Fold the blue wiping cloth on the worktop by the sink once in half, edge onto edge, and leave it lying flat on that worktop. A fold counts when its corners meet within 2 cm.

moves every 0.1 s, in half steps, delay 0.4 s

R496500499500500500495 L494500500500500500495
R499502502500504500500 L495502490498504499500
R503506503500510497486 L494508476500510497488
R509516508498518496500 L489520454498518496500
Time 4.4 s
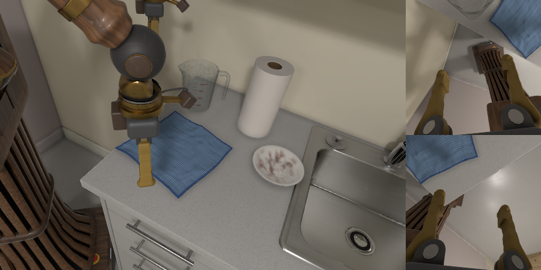C544 R484599331500600500523500403100e422493320 L476591435500600500523500403100e404499434

R517526511498528493487 L486530430500528494487
R522534514498536493500 L483542412498536493500
R525540516499540492485 L482550401499542492486
R527544518498544490500 L479556395498544490500
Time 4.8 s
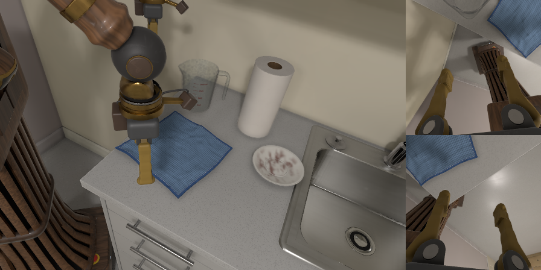C544 R484600331500600500520500402084e423494320 L475592433501600500520500402084e404499434

R527548518498546490485 L479560392497546492485
R527550518498546490500 L477562394497546492500
R528552519498546490500 L479564395497546492500
R521542513499536492500 L483550415497536492500e549548486
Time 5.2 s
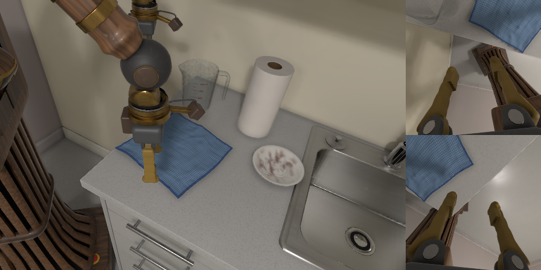C544 R488606333504600498500499400059e426497326 L474599419504600499500499400060e404500429

R512524508500522494500 L487530447497522495500e547544519
Le545540546
L495502493498504499500e543540560
Le544542566
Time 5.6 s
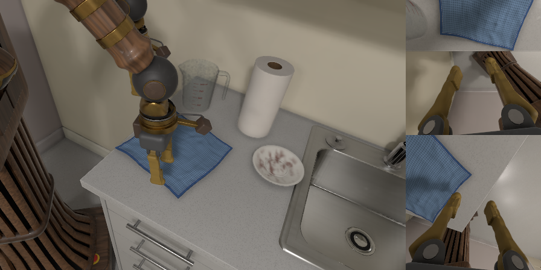C544 R493614336508600495474498404047e431503334 L471610402508600496474499403047e408503422

R500508503500506497487 L495508485500506497487e545548552
R508524506500520494500 L491528455498520496500
R512532510500528494500 L487540441500526494500e548560499
R510524506 L489532451498522496500e549562513
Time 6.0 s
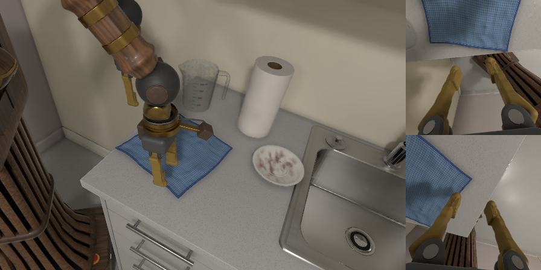C544 R495616337509599495467498405047e433505338 L470612397509599495467498406047e411506425

Le546560542
Le545564565
Le543570573
Le541578575
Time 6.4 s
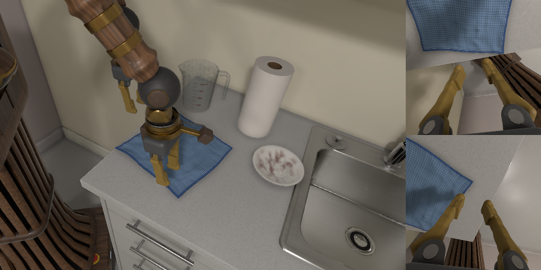C544 R496620339511599493458499409034e434508340 L470617391511599494458499409034e415510429

R500506500498506499490 L496508486500504497490e543582558
R508524506498518496500 L491528458500518494500e544580516
R517542511500528494500 L486550430500528494500
R522554514500530494500 L483566415500530494500
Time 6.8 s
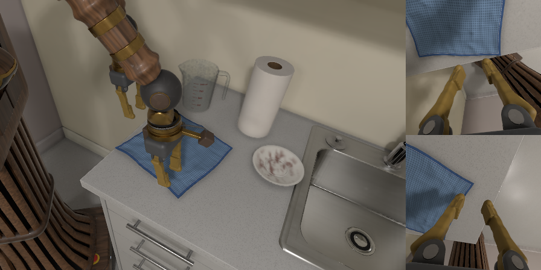C544 R497621339511599493456499410034e435509342 L469618389511599493455498411034e419515436

R521554513500526494500e546578526 L483566415500526494500
R515544510498520496500e542568515 L485556432498520496500e533568455
R508530509498514496500 L488538453498514496500e527562478
R502516504500508497500 L491520474e521552497
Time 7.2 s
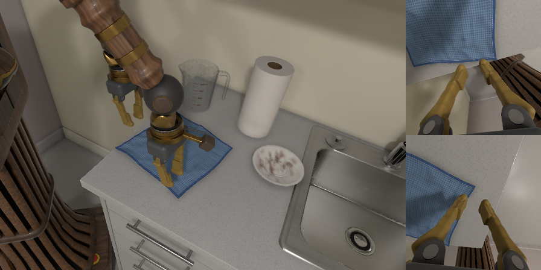C544 R499625340512599491447499415024e436512344 L468623383512599491447499415024e424524440

hold
hold
hold
hold
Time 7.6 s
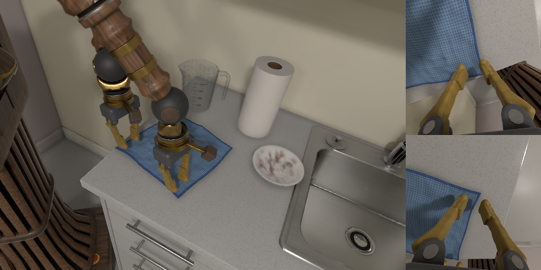C544 R502632342513598489438500422024e440520348 L467632372513599490438500422024e428531431

hold
hold
R496496499 L494496498
R494496498
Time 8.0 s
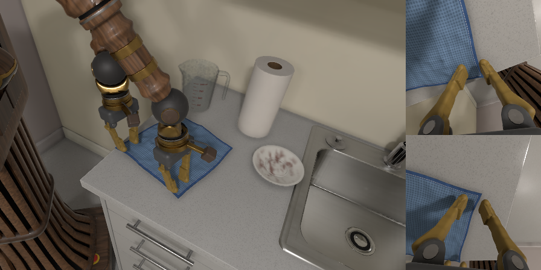C544 R502633342514598489437500422024e440520348 L467633371513599489437500422024e429533430

hold
hold
hold
R496508499 L493510499
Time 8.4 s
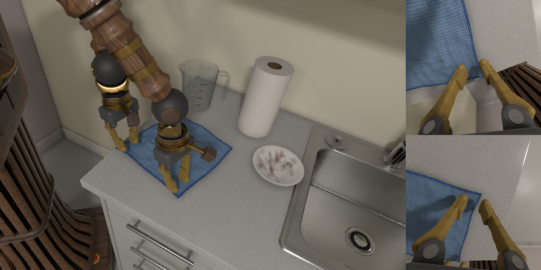C544 R502633342514598489437500422024e440520348 L467633371513599489437500422024e429533431

R494520500 L490520499
R493530499 L489530501
R493532499 L490532502
R494528498 L492528501
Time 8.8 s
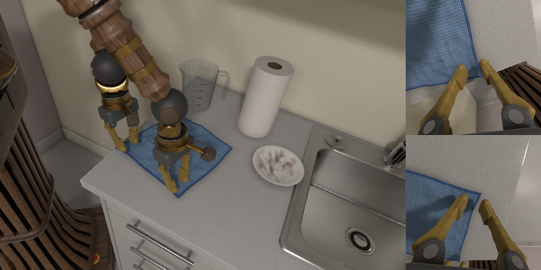C544 R502633342514598489437500422024e440520348 L466633371513599489437500422024e428532430

R496524499 L493522499
R496516499 L496516499
R496512499 L496512499
hold
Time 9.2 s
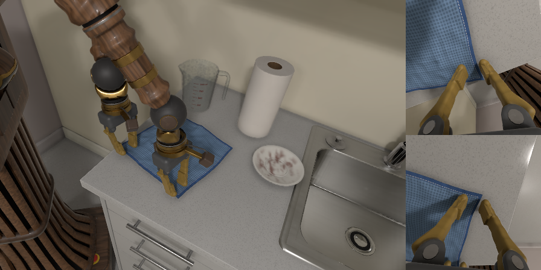C544 R501638342514598489437500422024e442522348 L466638372513599489437500422024e429534429

hold
hold
R496508499499500502476 L496508499499500502476
hold
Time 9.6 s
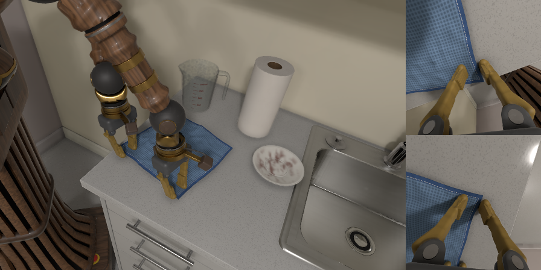C544 R501640342514598489437501422024e443524348 L465640372514598489437501422024e430535428

hold
hold
hold
hold
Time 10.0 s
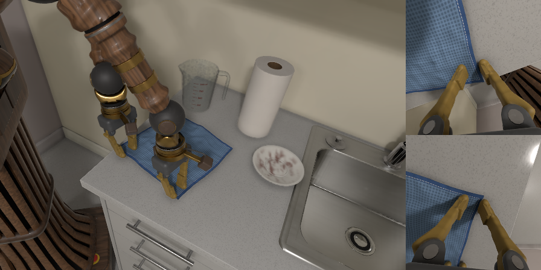C544 R501640342514598489437501422014e443524348 L465640372514598490437501422018e429535428

hold
hold
R495488493 L494488495
R495466490 L492468491
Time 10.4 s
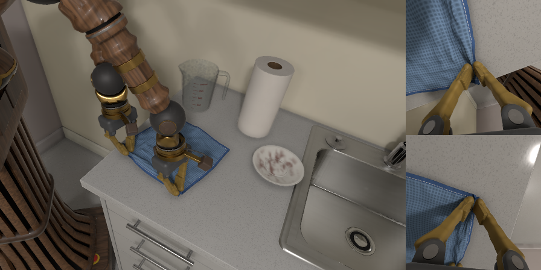C544 R501640342514598489437500422002e443525348 L465640372514598489437500422001e430536428

R493434484 L493434484
R491406479 L490406478e493480520
R489388472 L489388472e489474519
R489380467 L488380468e488472514
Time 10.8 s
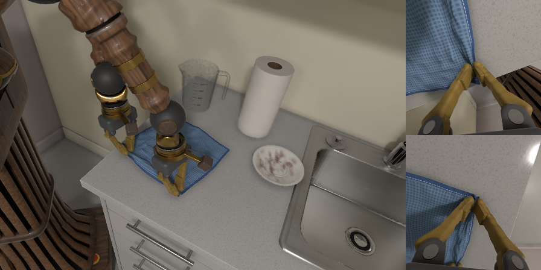C544 R501640342514598489437500422002e443525348 L465640371513599489437500422001e430536428

R488376461 L488376461e486472504
R486376454 L485376453e487474494
R485378450 L482378448e488478487
R486380449 L482380448e489482482
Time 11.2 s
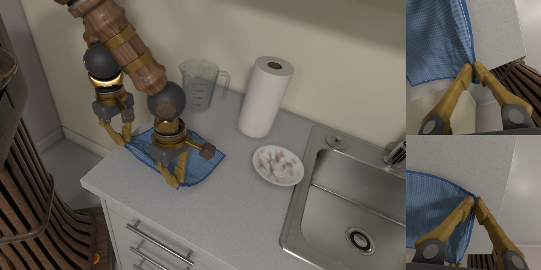C544 R501625338514598489437500422002e438516346 L464625368514598489437500422001e427529429

R488380458 L487380457e489484485
R491382471 L491382471e488484492
R493390484 L495390485e491488498
R498406496 L498406496e496494505
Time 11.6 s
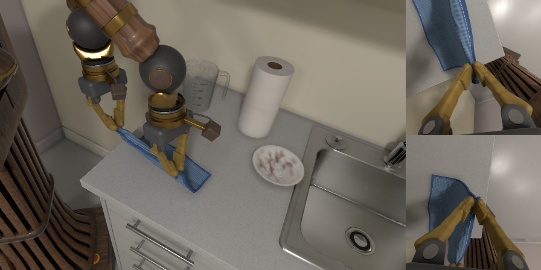C544 R499605331514598489437500422002e429503341 L463605361514598489437500422001e422520428

R511440512 L511440512e508510512
R524476528 L524478528
R533510541 L533510541
R539530549 L538530551
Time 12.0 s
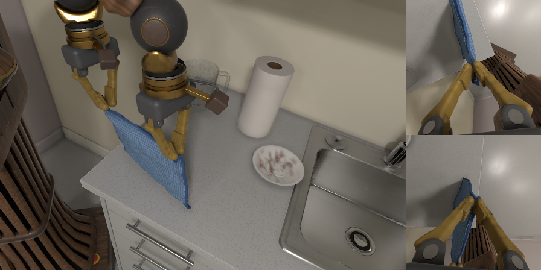C544 R498587327514598489437500422002e420496336 L462586356514598489437500422001e418514426

R543544555 L541544556
R544554559 L544554559
R549564566 L551564564
R554572569 L554572569
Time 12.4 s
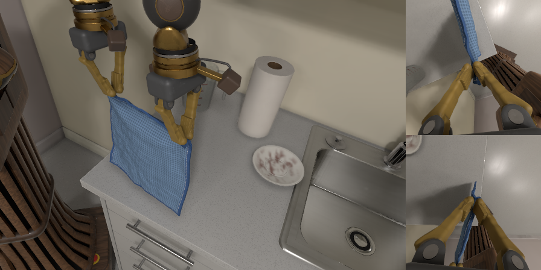C544 R502583331513598489437500422002e420496338 L466583361513599489437500422001e417513429

R556578574e598610515 L557578575e543578536
R556582574 L557582575e541584535
R551580570 L554582572e538586530
R546576563 L549578566e534582521
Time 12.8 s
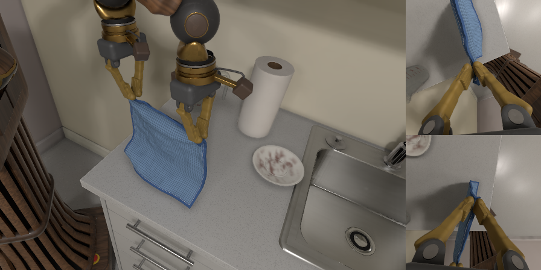C544 R510592341513598488437499423002e428504343 L474592370513599489437500422001e420518435

R535564551 L540564552e528574513
R524546536 L526546538
R512528520 L513526522
hold
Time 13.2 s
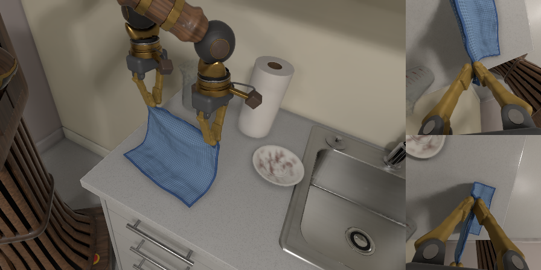C544 R520605353513598488437499423002e439517346 L484605383513599489437499422001e425526442

hold
hold
L496500499
hold
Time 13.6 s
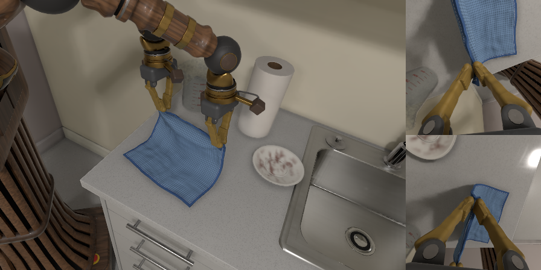C544 R525613359513598488437499423002e444528349 L489613389513599489437500422001e427533445

hold
hold
R485504487502498501500 L486504488
R477512475 L477512475
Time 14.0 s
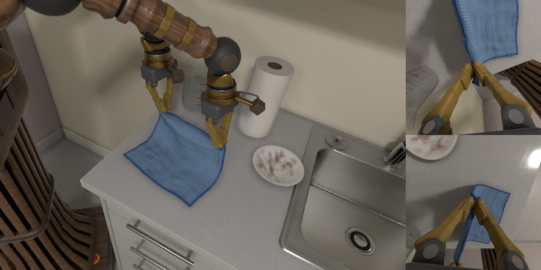C544 R525613360514598489437500422002e445529349 L489613389513598489437500422001e427533445

R466524460 L464524456500498500500
R456534447501498498500 L454534443
R450542439 L445544435
R448548435501498498500 L445548432501498498500
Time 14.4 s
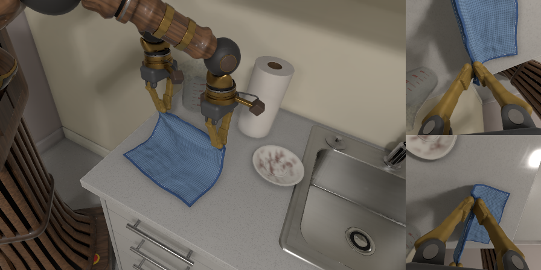C544 R525614359513598489437500422002e445528349 L488614388513599489437500422001e427533445

R445552435 L442552432e517538449
R445556435 L445556435
R450564442 L450562442
R458568451 L456568452
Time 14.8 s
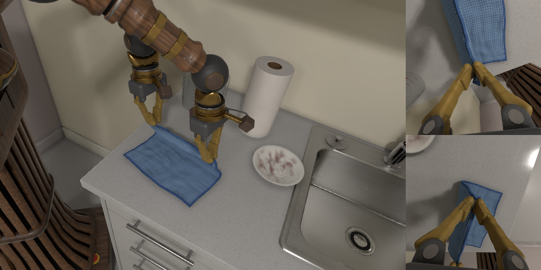C544 R519620350514599490438500422002e443524347 L482620379513599489438500422001e428533439

R469564466 L468562467
R480552477 L478552479
R486530488 L486532488
R491514495
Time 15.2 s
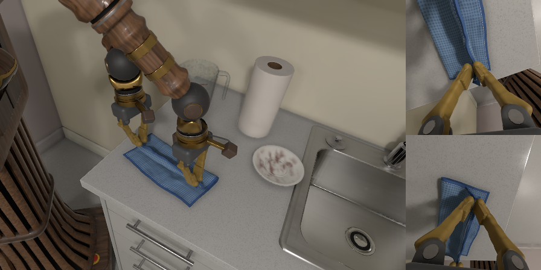C544 R511629340514599490438501421002e444521343 L474630369514599490438501421001e429535431

hold
R496500499
hold
hold
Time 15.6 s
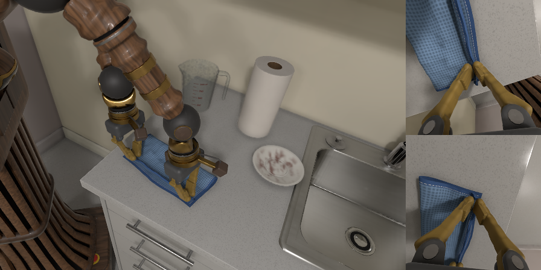C544 R508638337514599490438501421002e447524341 L471638365514599490439500421001e431539425

R496498499500500500523 L496498499500500500522
hold
hold
hold
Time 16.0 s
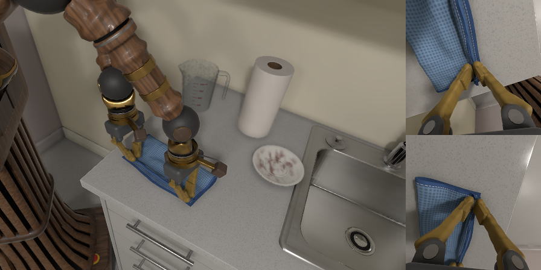C544 R508638337514599490438501421002e447525341 L471638365514599490438500421001e431539424

R496494499 L496494499
R496482499 L494480500
R491464498500500500512 L490462502498500499513e503506524
R483440496 L484440507
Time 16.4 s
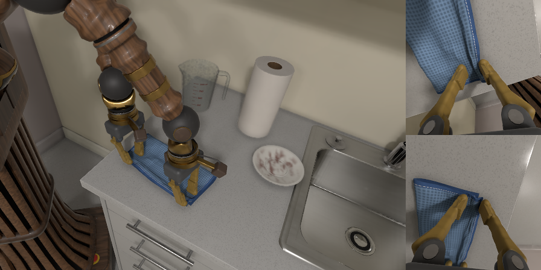C544 R508638337514599490438500421025e447525341 L471638365513599490438500421023e431540424

R470422495500500500529 L474422512498500499531
R454412492 L459412520
R438412489500500500533 L444410529500500500533
R422418486 L430418535e475450557
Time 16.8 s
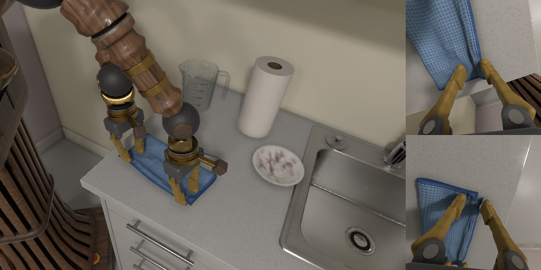C544 R508635336514599490438500421036e446523341 L470635365514599489438500421035e430538425

R411428484500500500525 L421430540502500501525e472454560
R406442483 L418444543e473462559
R409456483500500500511 L420456542500500500511e475470555
R425470486 L433470535
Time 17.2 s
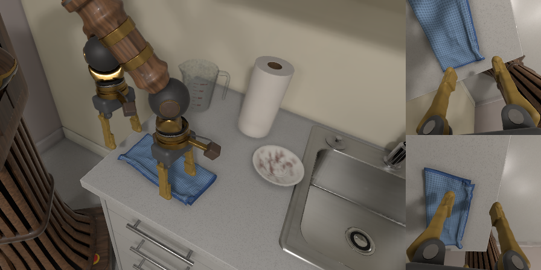C544 R501621335514598490438501421078e438512340 L464621369514598489438500421077e426528431

R442482490 L448482527
R465490494 L469490515502500501500
hold
hold
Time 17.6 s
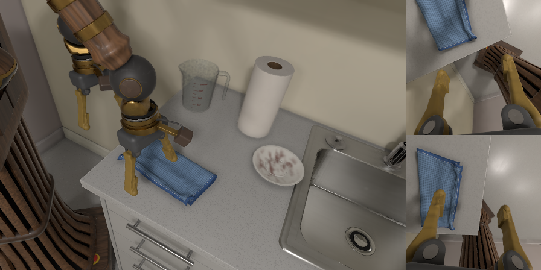C544 R486612332515598490438501421100e426500339 L452612376514598489439500421100e419517439

hold
hold
hold
hold
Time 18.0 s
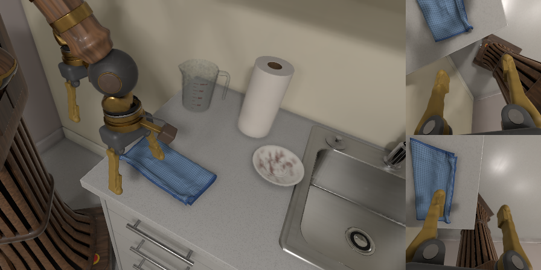C544 R481611331514598490439501421100e421497338 L447611379514598489438500421100e416513442

hold
hold
hold
hold
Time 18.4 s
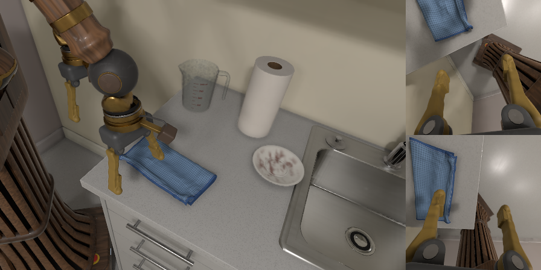C544 R481611331514598490439501421100e421497338 L447611379514599490438500421100e416513442

hold
hold
hold
hold
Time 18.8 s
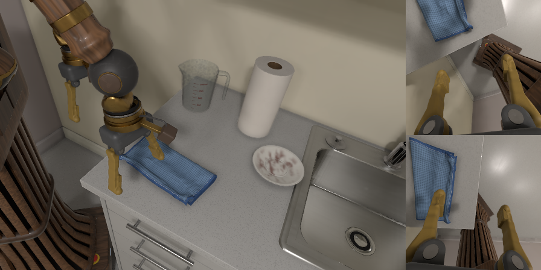C544 R481611331514598490439501421100e421497338 L447611379514599490438500421100e416513442

hold
hold
hold
hold
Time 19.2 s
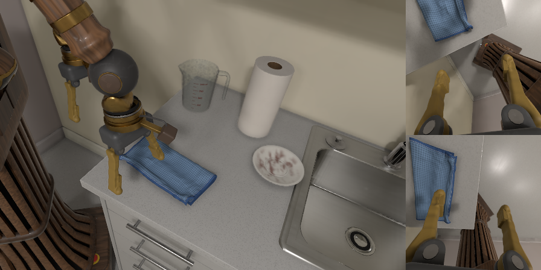C544 R481611331514598490439501421100e421497338 L447611379514599490438500421100e416513442

hold
hold
hold
hold
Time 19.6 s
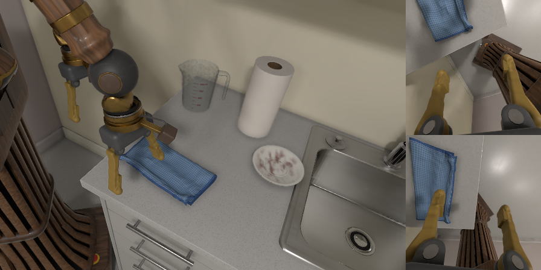C544 R481611331514598490439501421100e421497338 L447611379514599490438500421100e416513442

done
